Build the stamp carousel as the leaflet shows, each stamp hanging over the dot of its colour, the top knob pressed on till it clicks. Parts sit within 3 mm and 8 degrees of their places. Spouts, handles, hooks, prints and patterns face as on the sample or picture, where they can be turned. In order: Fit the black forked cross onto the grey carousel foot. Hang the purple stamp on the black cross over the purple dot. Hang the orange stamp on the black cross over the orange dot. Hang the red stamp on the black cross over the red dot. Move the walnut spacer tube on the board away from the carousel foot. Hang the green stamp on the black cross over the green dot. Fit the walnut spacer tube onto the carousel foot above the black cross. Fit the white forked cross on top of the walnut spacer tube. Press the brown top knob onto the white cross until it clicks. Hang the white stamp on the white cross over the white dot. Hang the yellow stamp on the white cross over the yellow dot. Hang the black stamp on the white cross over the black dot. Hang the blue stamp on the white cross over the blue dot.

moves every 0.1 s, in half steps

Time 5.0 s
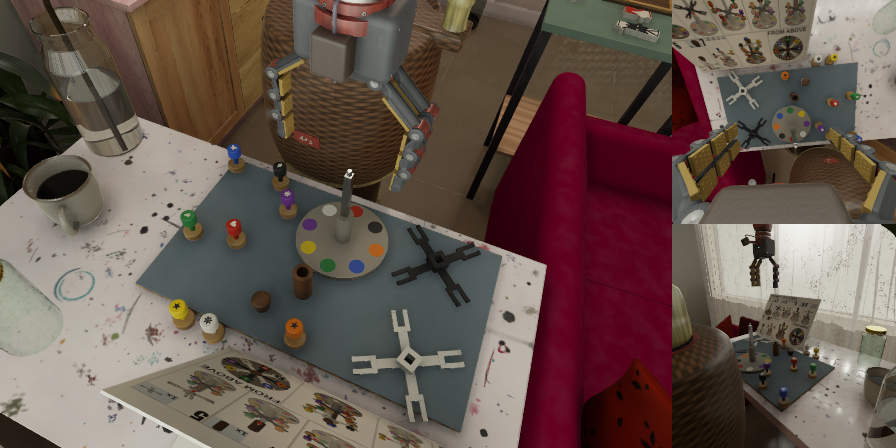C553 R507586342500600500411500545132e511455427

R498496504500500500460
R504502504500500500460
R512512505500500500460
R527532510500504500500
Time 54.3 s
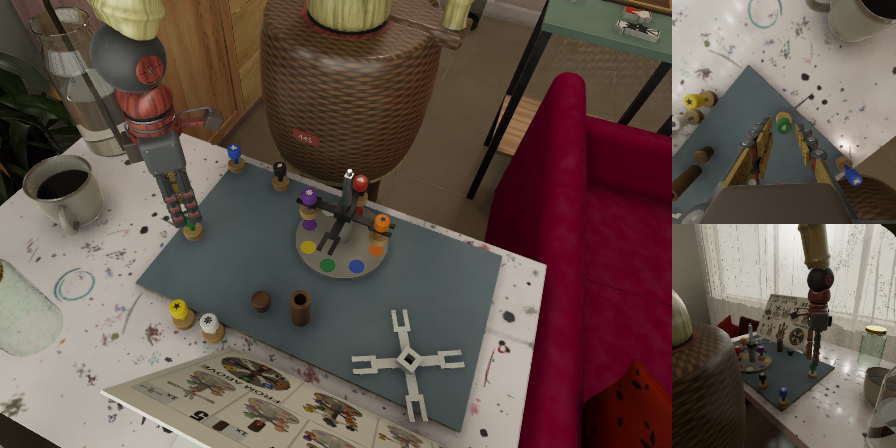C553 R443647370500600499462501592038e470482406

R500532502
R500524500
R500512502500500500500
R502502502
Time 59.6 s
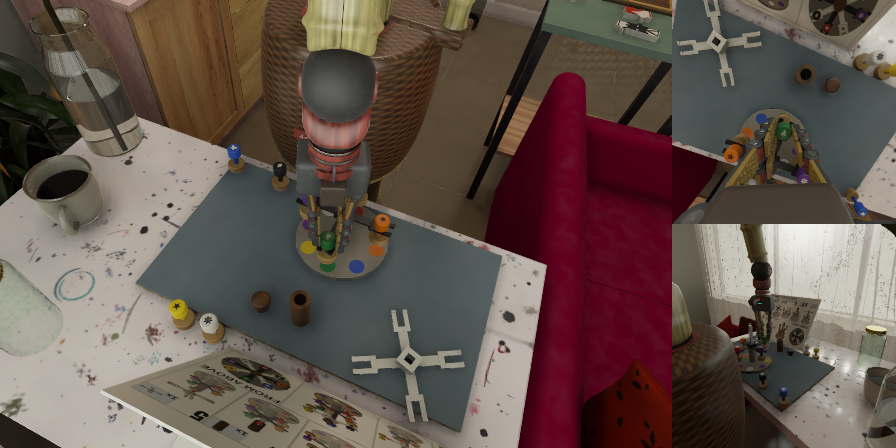C553 R505639352500600499400500498024e508476400

R503508512
hold
hold
hold
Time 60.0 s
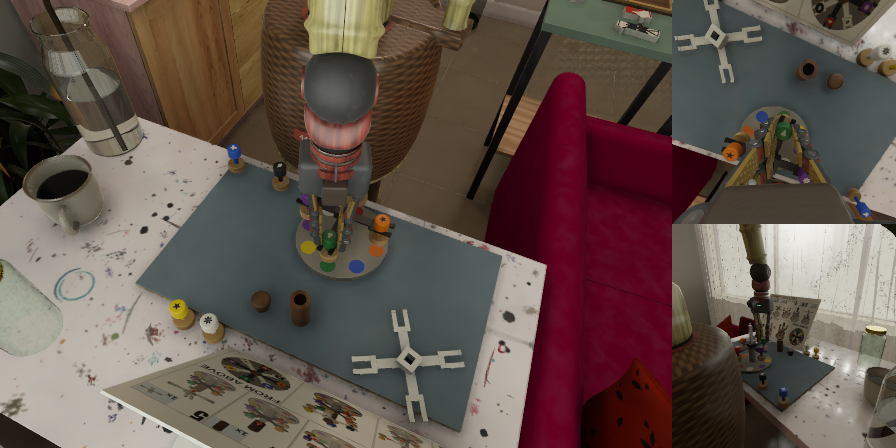C553 R506640353500600499400500498024e508477399

hold
R500498502500500500514
hold
hold
hold
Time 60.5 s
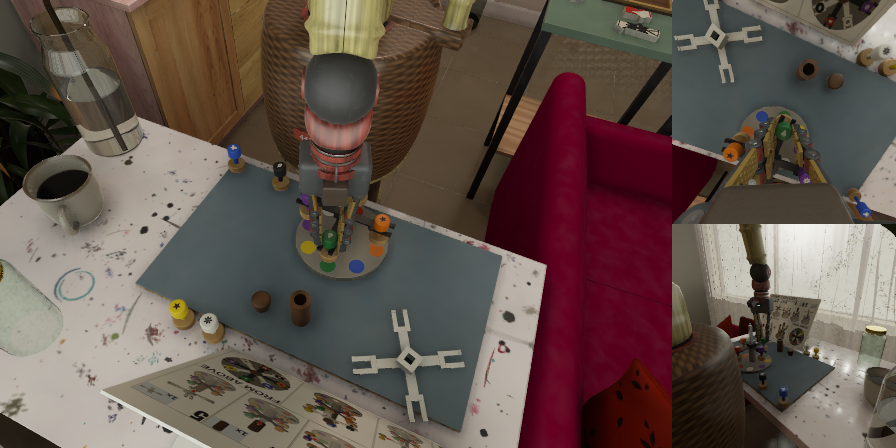C553 R506640353500600499400500498027e509477399

hold
hold
hold
hold
R498482502
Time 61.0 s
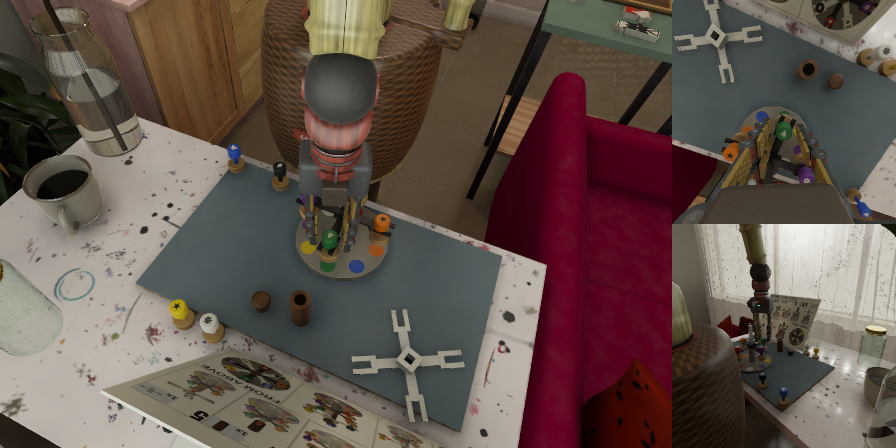C553 R506640353500600499400500498038e509477399

R498468502500500500506
R498456496
R495458488
R486468467
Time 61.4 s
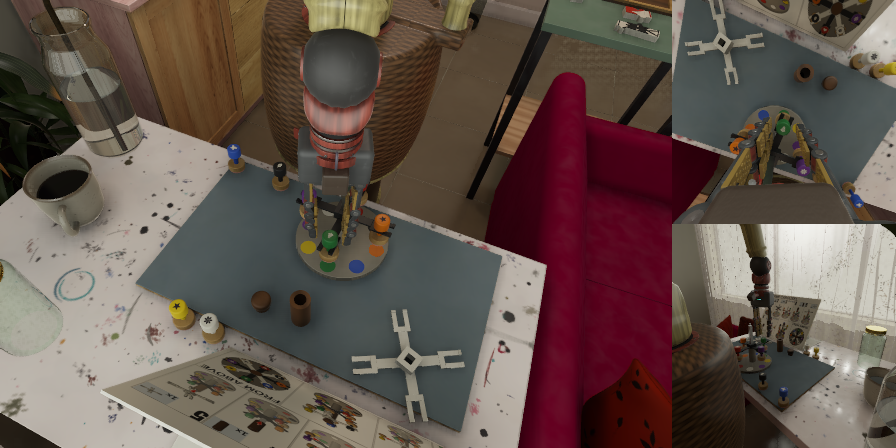C553 R505633352500600499400500498038e509473403

R477486447
R467510428
R461528418
R461538428
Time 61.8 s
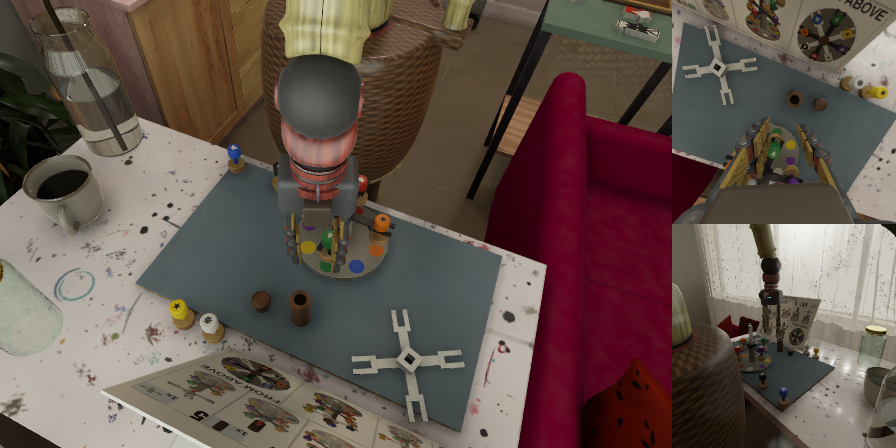C553 R499634337500600500400500498044e505478395

R469540448498500500500
R480532473
R492522493
R498510500
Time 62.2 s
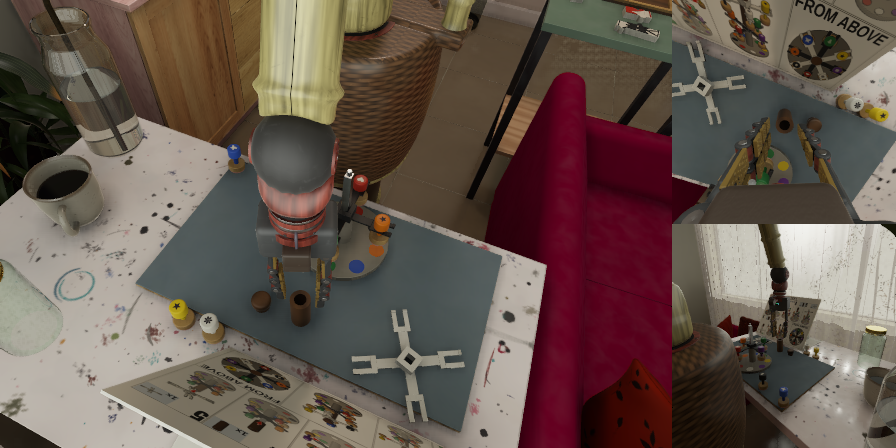C553 R495642329500600500400500499044e503485387

hold
hold
hold
R498506504
R498518504
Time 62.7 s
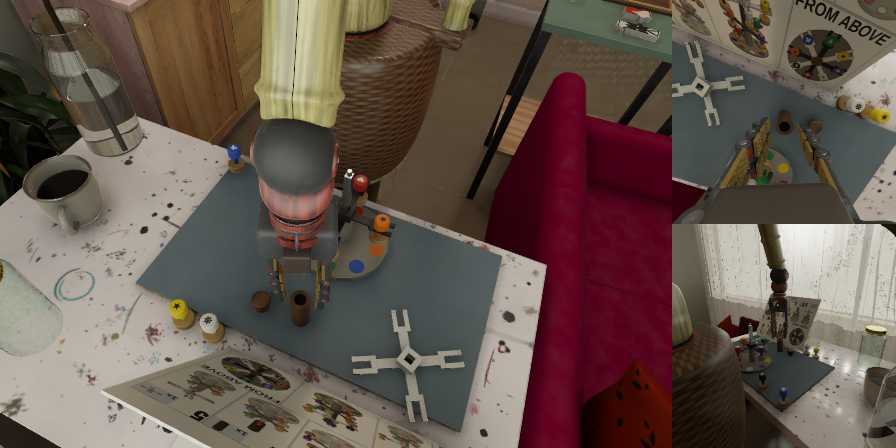C553 R495643329500600499400500498044e502486387

R498530504
R498534500
R498526502
R500514502
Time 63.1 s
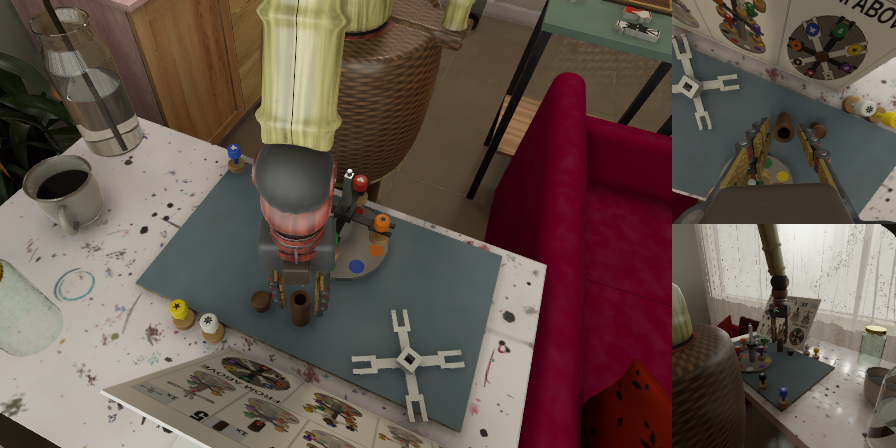C553 R495650330500600500400500498044e502491383

R500504502
hold
hold
R498496502500500500483
hold
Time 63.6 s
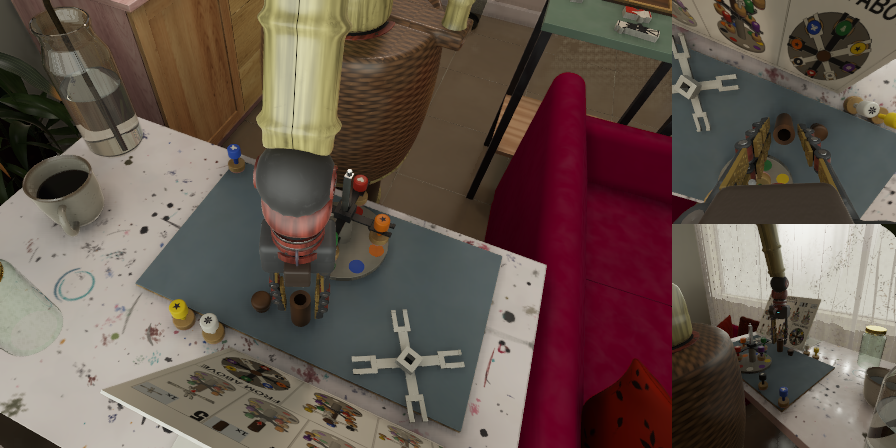C553 R495651329500600499400500498044e502491382

hold
hold
hold
hold
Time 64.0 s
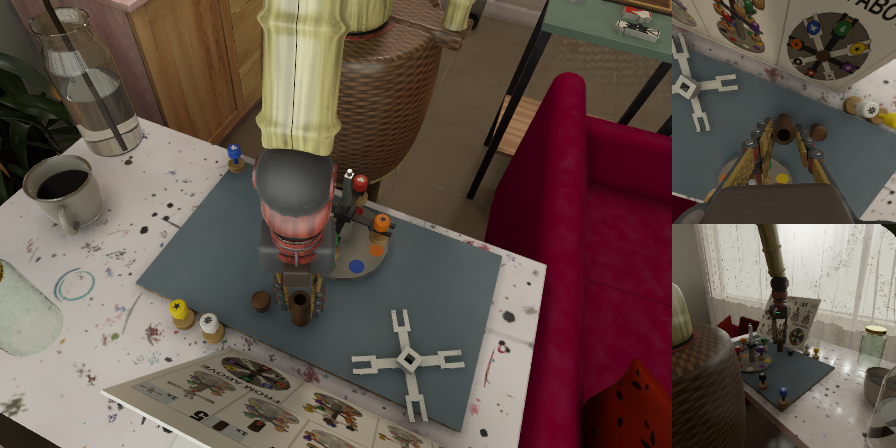C553 R495651329500600499400500498030e502491382

hold
hold
R500496504500500500495
hold
hold
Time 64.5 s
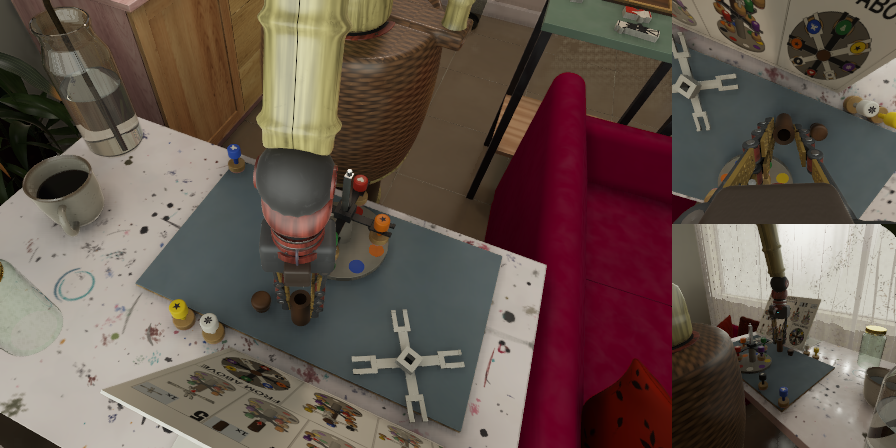C553 R495651330500600500400500498030e502491382

hold
hold
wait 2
R500484502
R500470504
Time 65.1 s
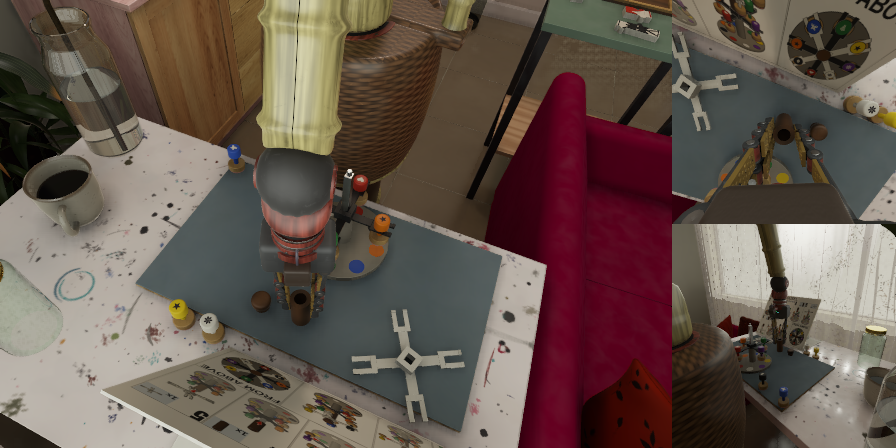C553 R495651330500600500400500498030e502491383

R505444514
R510420525
R515400541
R520390555
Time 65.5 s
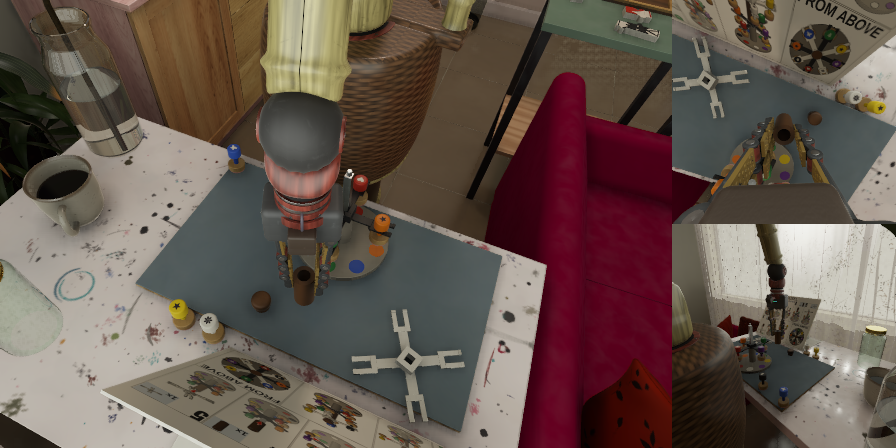C553 R497636334500600499400500498030e504479394

R524390565
R528392568
R531398572
R533402576
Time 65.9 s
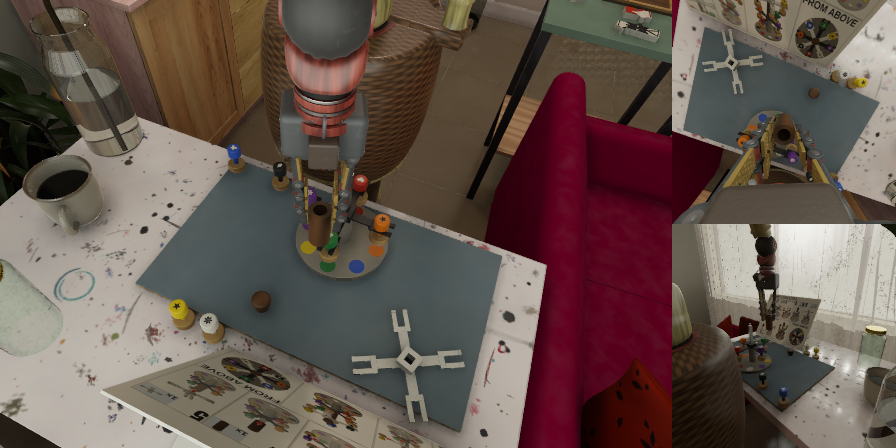C553 R501616346499600498400499498030e508464416

R535416580
R537432580
R535460572
R528484558
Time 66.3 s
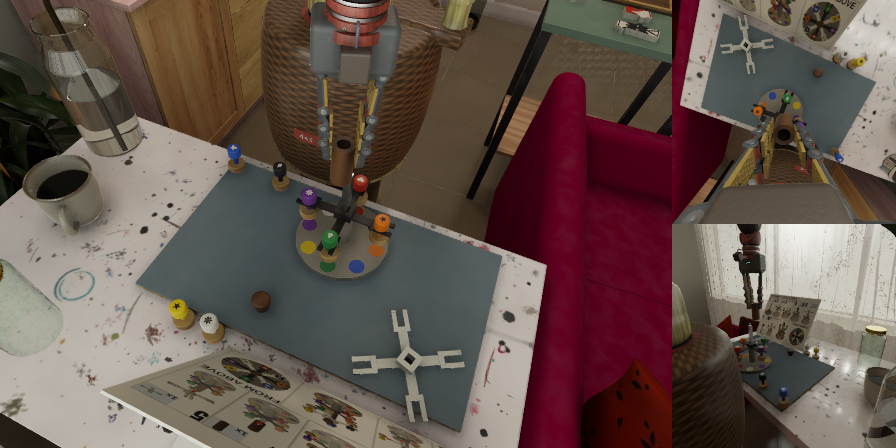C553 R510600364499600498400499498030e512456437

R519502539
R509508521
hold
R500500504
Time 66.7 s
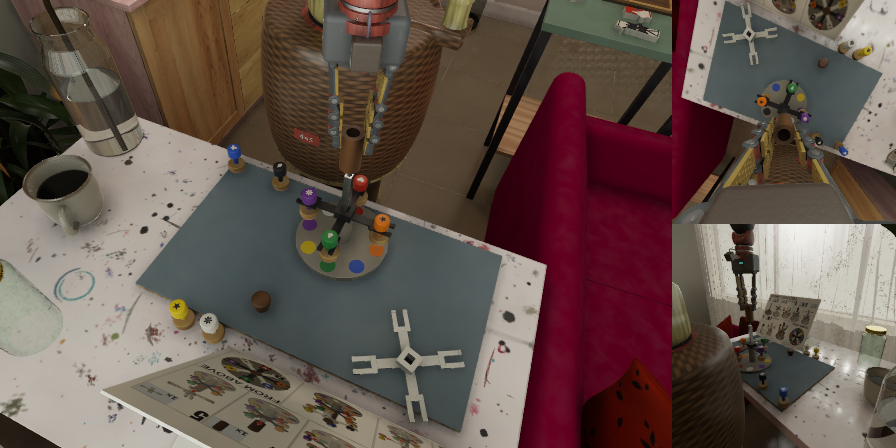C553 R512601369500600500400500498030e512455440

hold
R500498504498500500500
hold
hold
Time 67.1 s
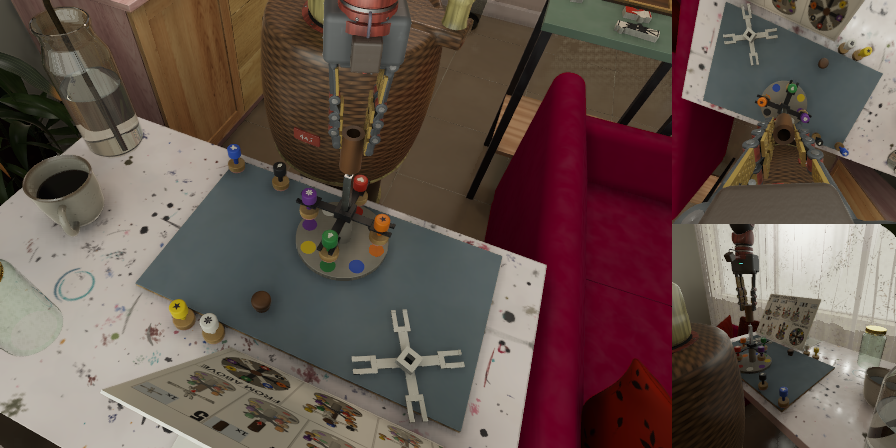C553 R512602369500600499400500499030e512455440

hold
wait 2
R498506504
R500516506
R500524504
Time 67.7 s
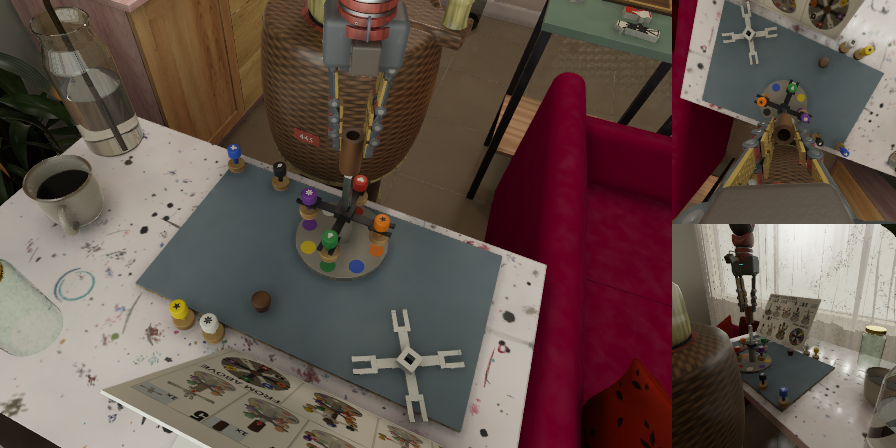C553 R512604369500600499400500499030e512456439

R500526502
R498522502
R498518504
R498508504
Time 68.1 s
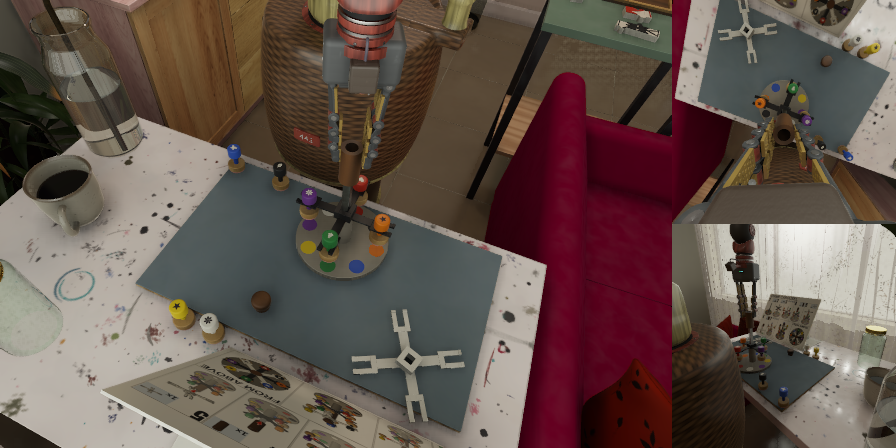C553 R512609369500600499400500499030e512457434

hold
hold
R500508502
R500524502
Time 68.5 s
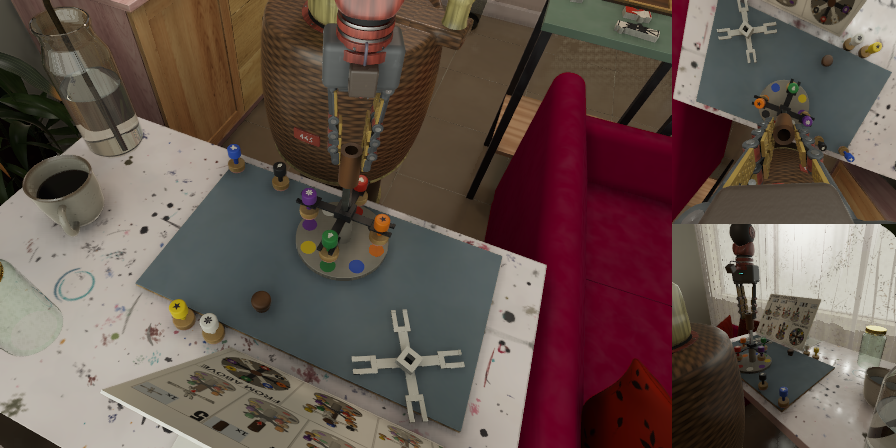C553 R512611369500600499400500499030e512458433

R498548504
R498562504
R498560504
R500546504
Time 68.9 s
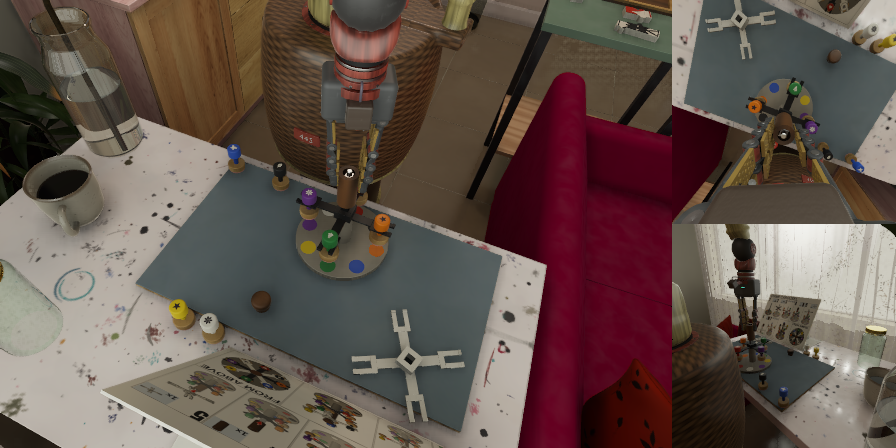C553 R512623369500600499400500499030e512463423

R500530504
R500518506
R498506502
hold
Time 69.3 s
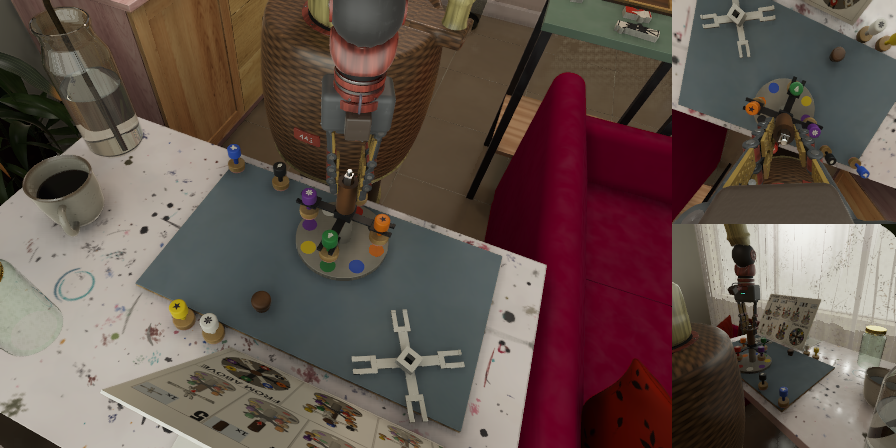C553 R512627369500600499400500498030e512465419

hold
hold
hold
R500498504500500500514
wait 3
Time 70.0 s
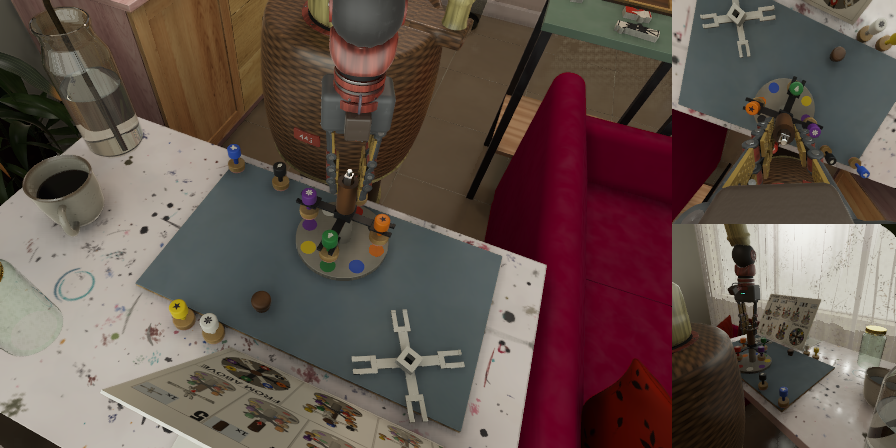C553 R512627369500600499400500499033e512465419

hold
hold
hold
hold
R498484502
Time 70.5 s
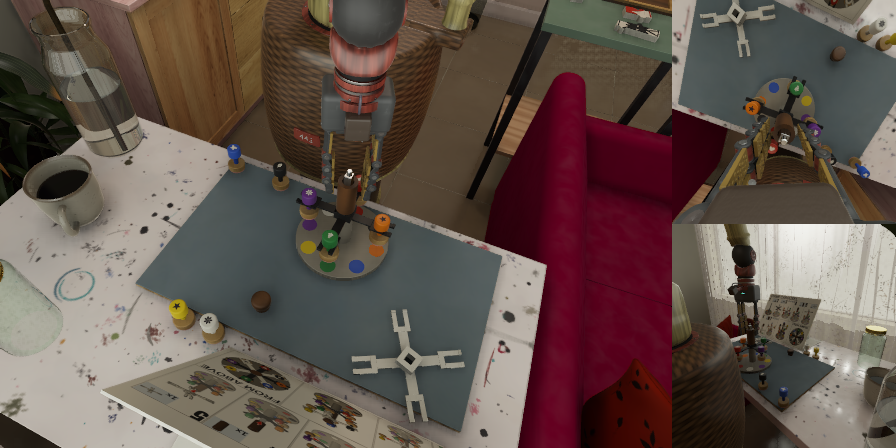C553 R512627369500600499400500499044e512465419

R498468502
R498444502
R500432502500500500497
R502436498
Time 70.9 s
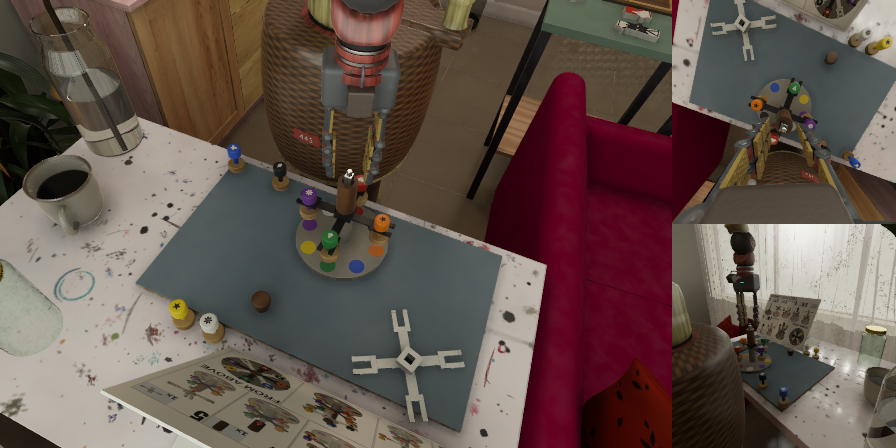C553 R512616369500600499400500498044e512461427

R503454492
R510476471502502500500
R517496453502506500497
R526520430500514500500
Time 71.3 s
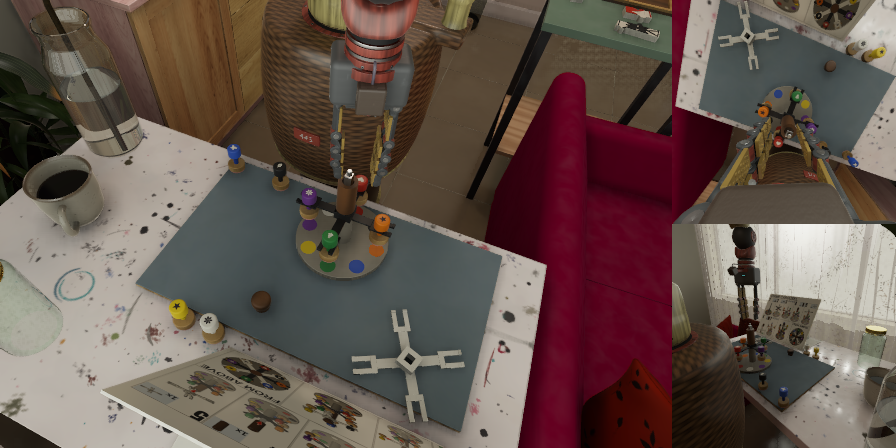C553 R515612362500600500400500502041e513460427

R533538414498522498500
R536554410498532498500
R536562412498538500500
R535570418498542500500
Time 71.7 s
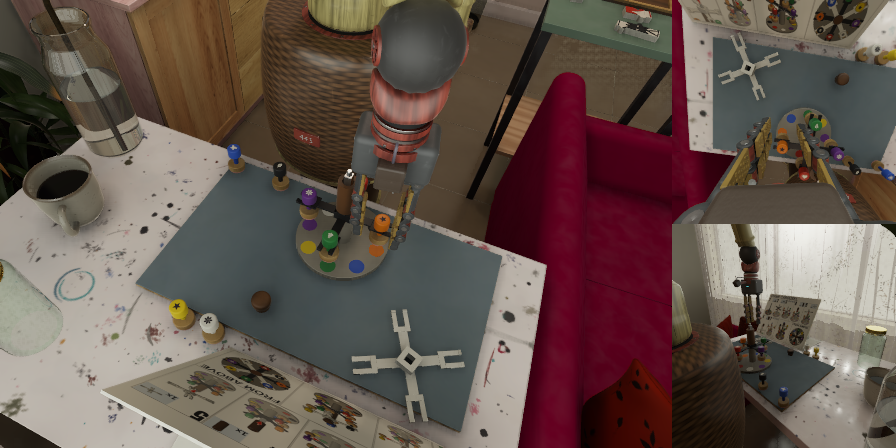C553 R523624343499600500403499525041e517469407

R535576422498546500500
R535580426498546498500
R535578424498542498500
R535574424498536498500
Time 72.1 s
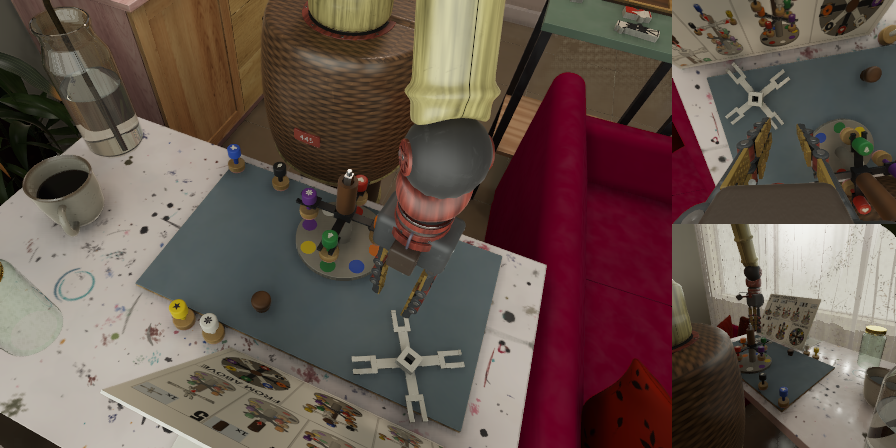C553 R531641326500600501415499553041e522484388

R535568424496530500500
R530556434496520500500
R523542448496512500500
R514528467
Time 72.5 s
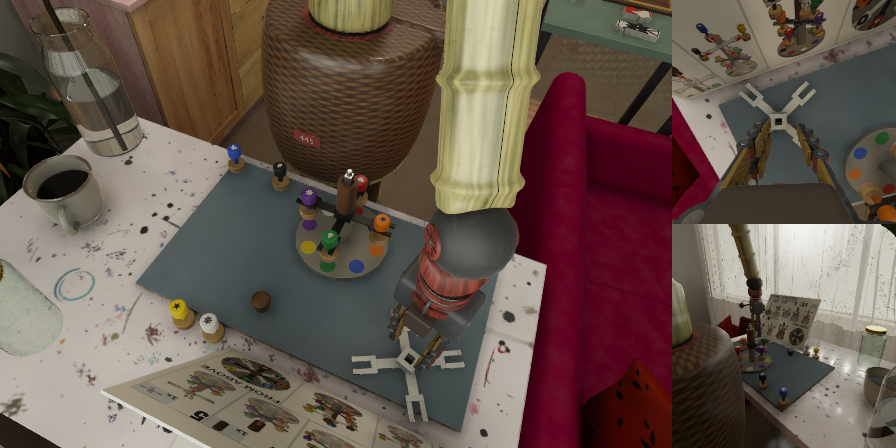C553 R537653313499600500423499564041e527498376

R507518484
R502508494498500498500
hold
hold
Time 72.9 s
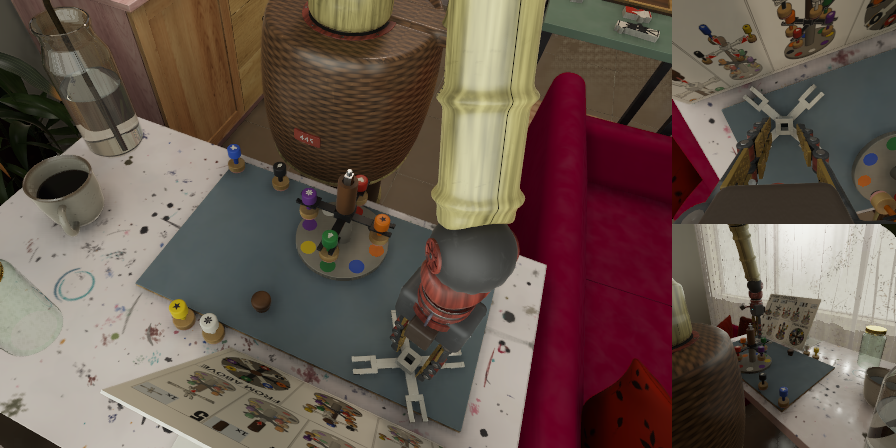C553 R538655311500600500423500564041e527501374

hold
R498508504
R498520504
R500526504
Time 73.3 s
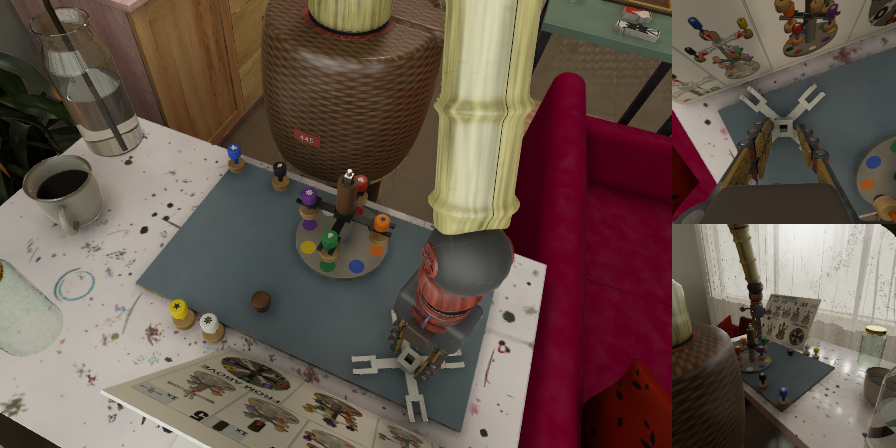C553 R538658312500600500423500564041e527503373

R500518502
R500508502
hold
hold
R498494502500500500484
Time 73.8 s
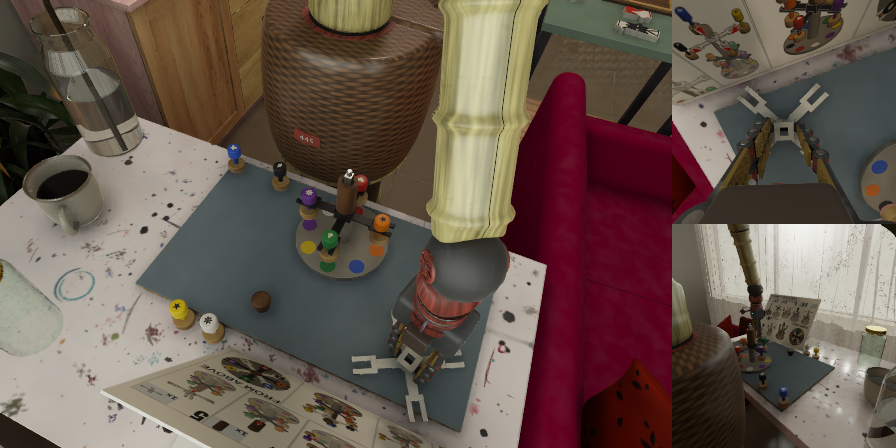C553 R538661312500600499423500564041e528505372

hold
hold
hold
hold
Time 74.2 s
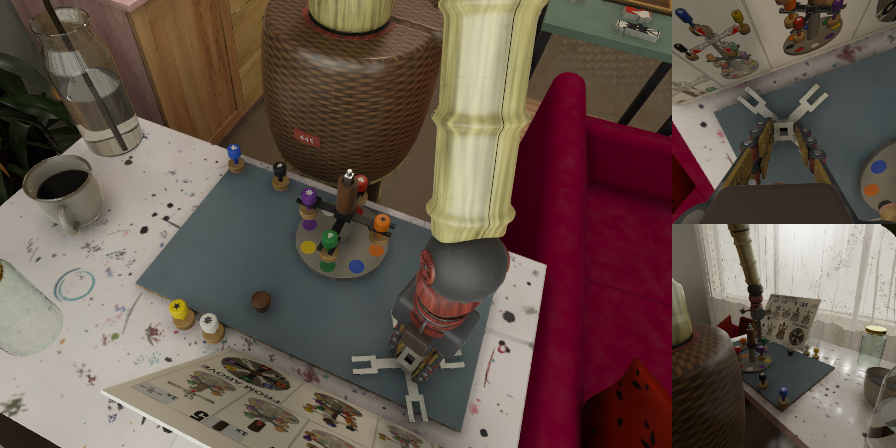C553 R538660311500600500423500564031e528505372

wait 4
R500496502500500500490
hold
hold
hold
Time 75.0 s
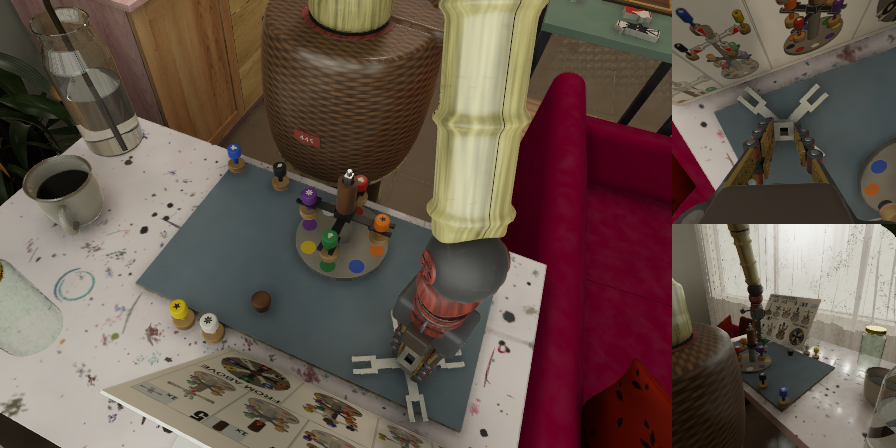C553 R538660311500600500423500564030e528505372

hold
hold
hold
R500482504
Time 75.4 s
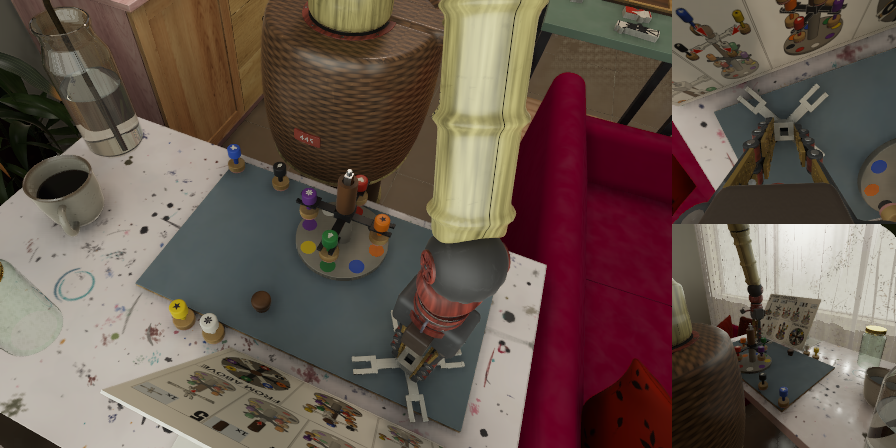C553 R538660311500600500423500564029e528505372

R499464508
R498438524
R497416546500496500500
R498400568500492500500
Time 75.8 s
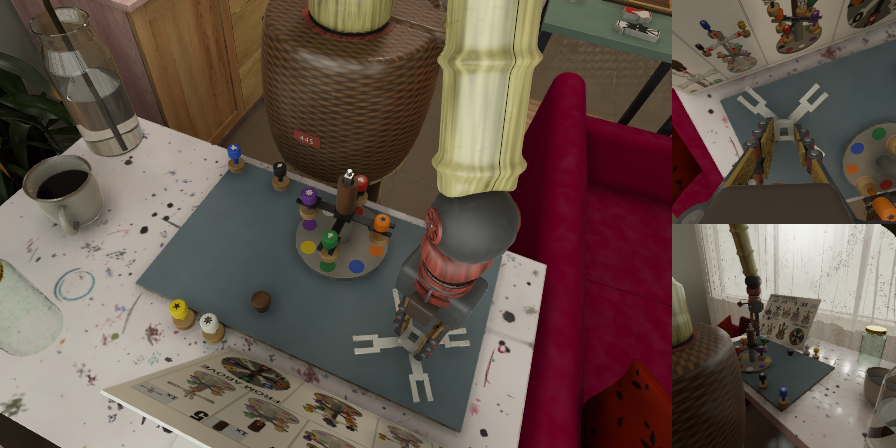C553 R538647318500600499422501563029e527495378

R497394582500490500500
R496394590502486500500
R492396593502482500500
R488398593502480502500
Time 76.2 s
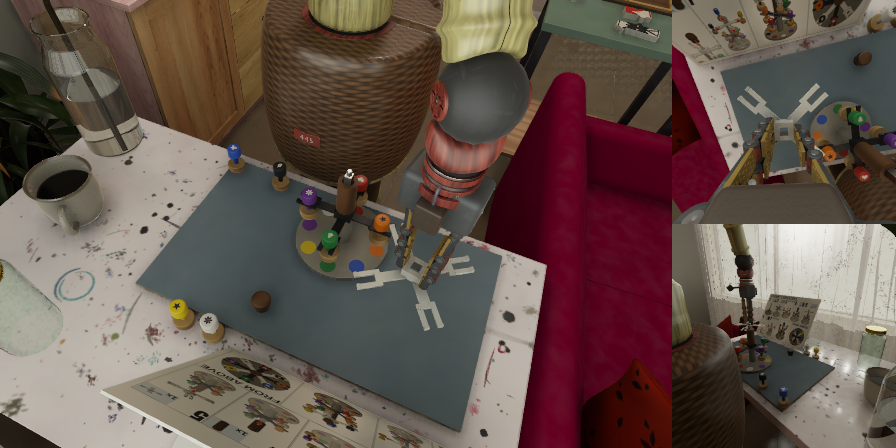C553 R536626336500600498416501554029e524476398

R480402593502482502500
R464416594504482500500
R446432594504484500500
R430452591502486500500
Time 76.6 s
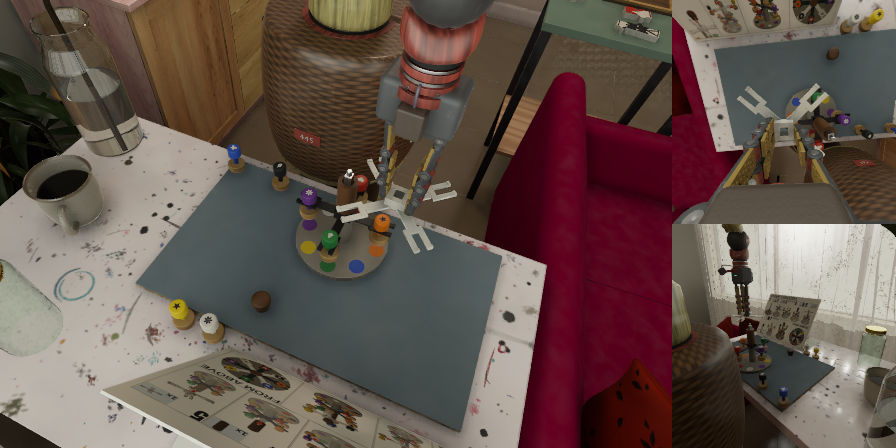C553 R527610355501600498410501544029e518462421

R423468587502490502500
R429490575502492502500
R443504556
R464514534
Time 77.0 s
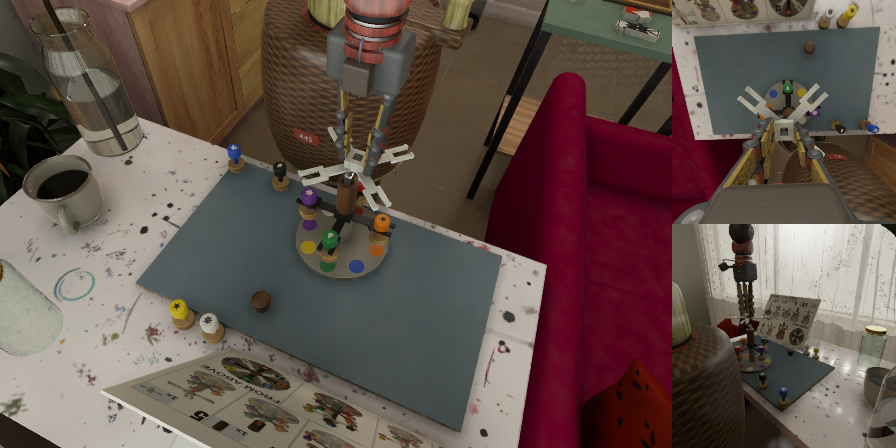C553 R514609368501600498408501540029e513458434

R481516519
R493510508
R496502504
hold
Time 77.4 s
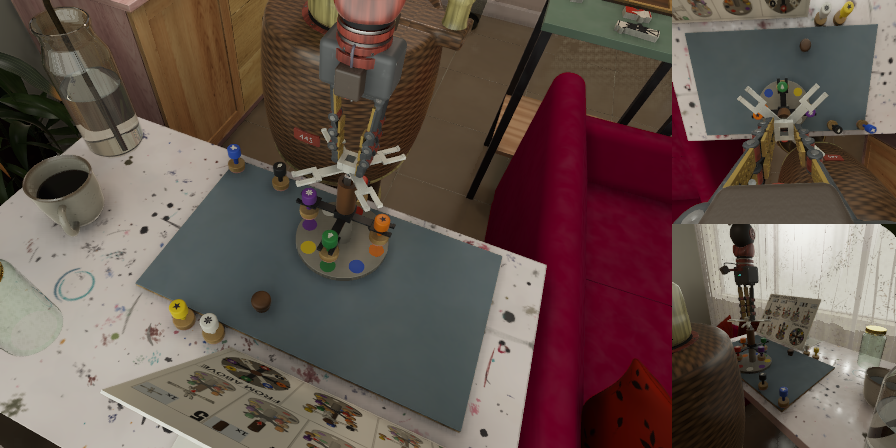C553 R512611369500600499408500539029e512458433

hold
hold
hold
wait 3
R500504502
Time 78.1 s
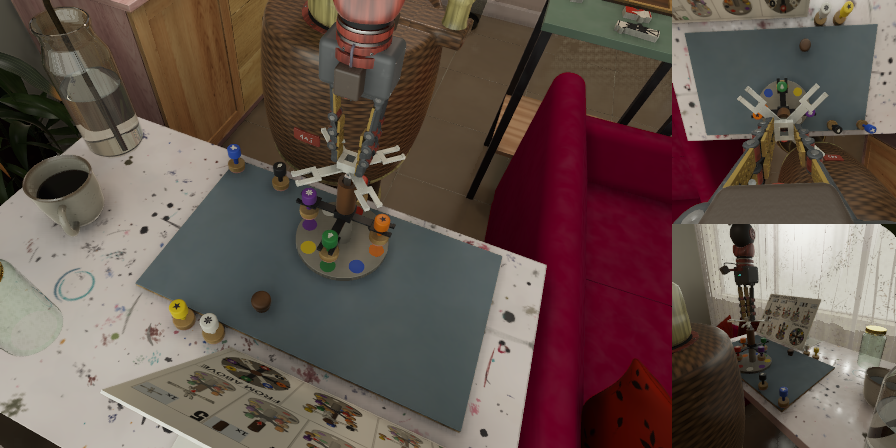C553 R512611369500600499408500539029e512458433

R502512502
R500518502
R500520502
R498522502
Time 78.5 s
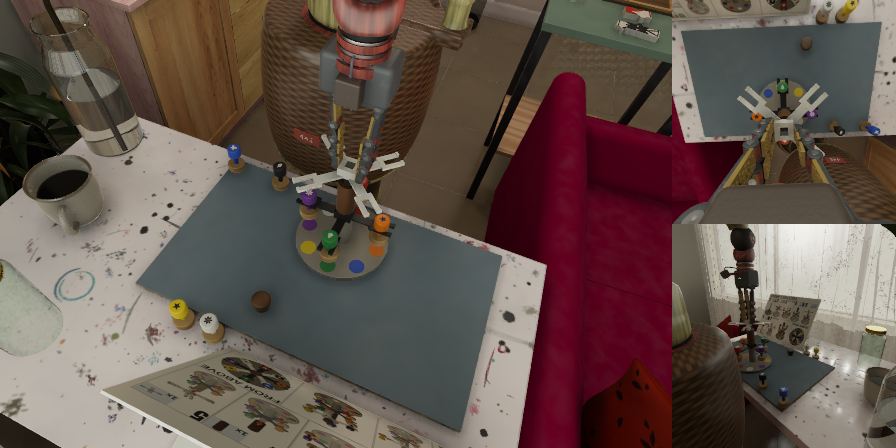C553 R512615369500600499408500539029e512460429

R500522504
R500518502
R500512502
hold
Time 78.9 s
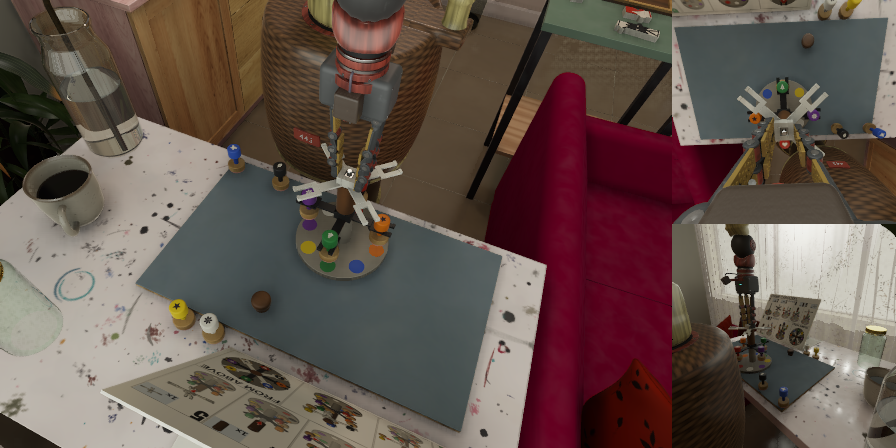C553 R512620369500600499408500539029e512462426

hold
R498498502500500500512
hold
hold
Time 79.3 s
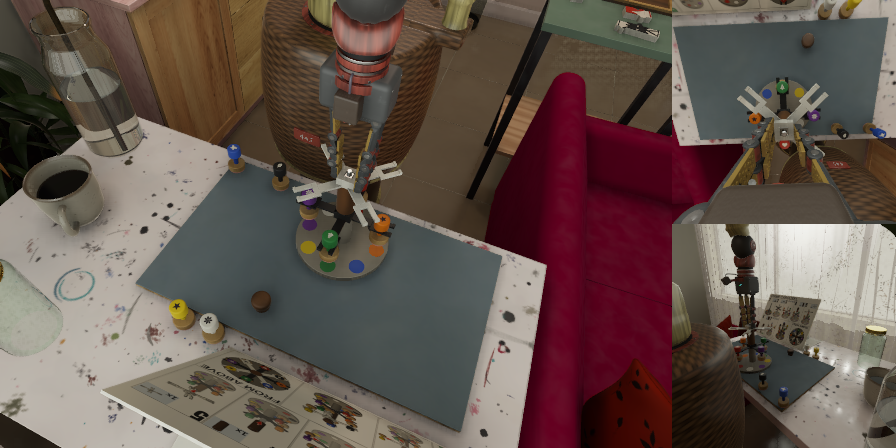C553 R512620369500600499408500539030e512462425

hold
R500498504
hold
hold
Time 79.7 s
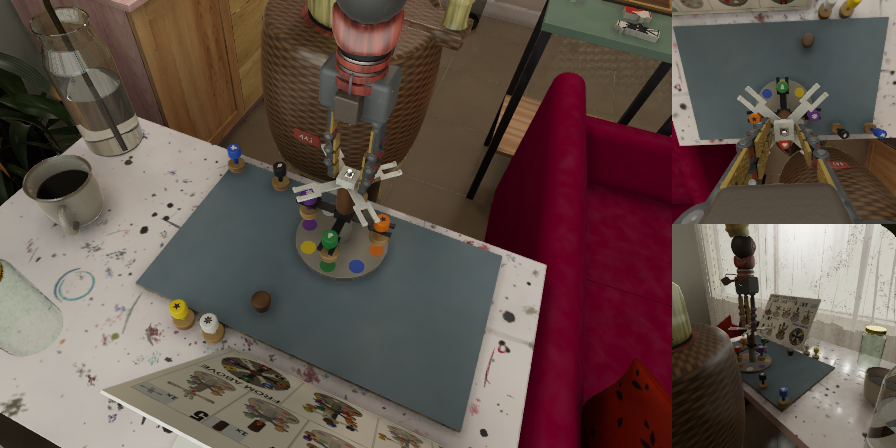C553 R512620369500600499408500539042e512462425

hold
R498484502
R498470502
R498460500500500500503
R494460496
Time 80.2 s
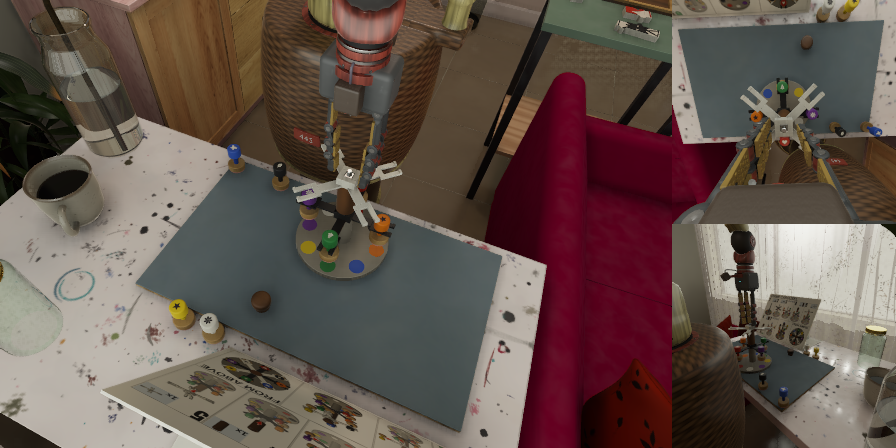C553 R512615369500600499408500539042e512460429

R479468477
R463482456
R444502431500502500500
R431522416500504500500
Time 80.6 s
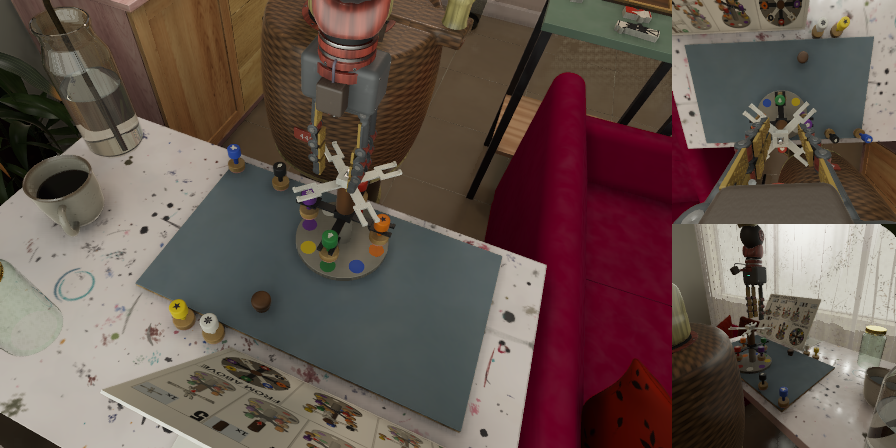C553 R506612360500600499408500540045e510461425

R424544415500504500500
R427562418498504500500
R430580432498506502500
R432592446498506502500
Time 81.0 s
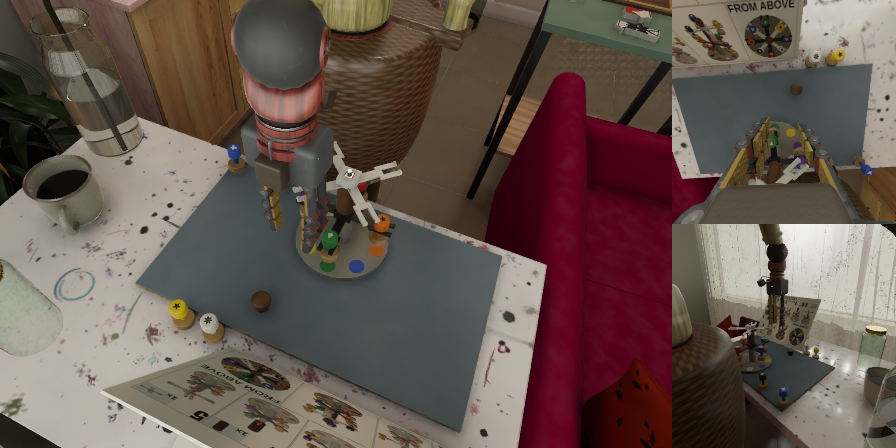C553 R491624342500600500410500543045e502472404

R439600462
R446598473498502500500
R463588486498502502500
R478572495496502502500
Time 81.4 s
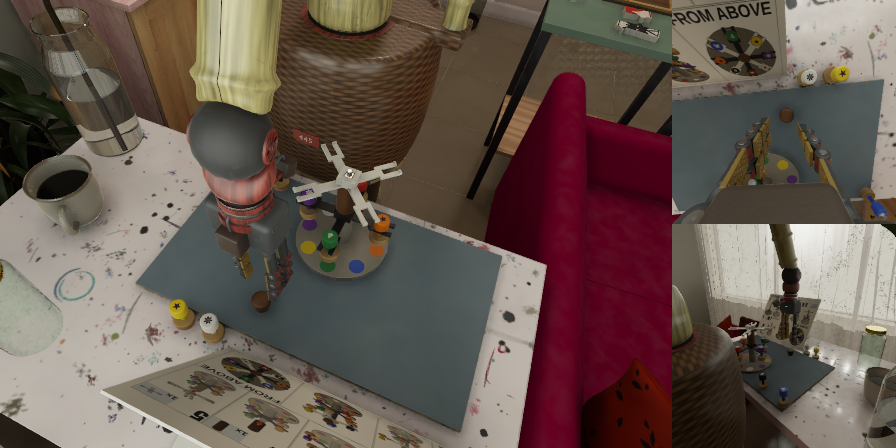C553 R480645335501600501411500545045e493487389

R492550501
R498530502
R498512502
hold
